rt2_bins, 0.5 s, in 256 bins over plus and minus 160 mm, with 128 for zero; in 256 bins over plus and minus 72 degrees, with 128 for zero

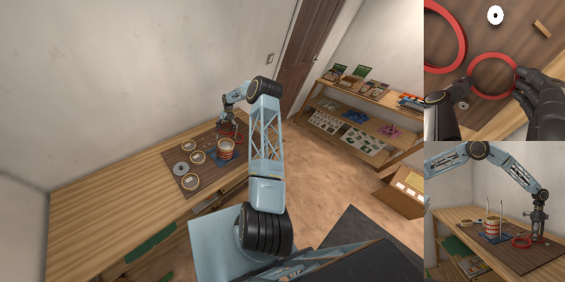R 863 -208 41, 1 1 -100, 63 77 1, 89, tips 0 -57 176, 30 52 178, 0 56 178, -30 53 178. Head -17 48. Camera 15 180 884, 64 -20 -74, -29 -96 0

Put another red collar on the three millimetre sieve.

0 128 129 142 128 128 128 131 128 130 128 128 127 128 128 127 128 128 127 128 128 128
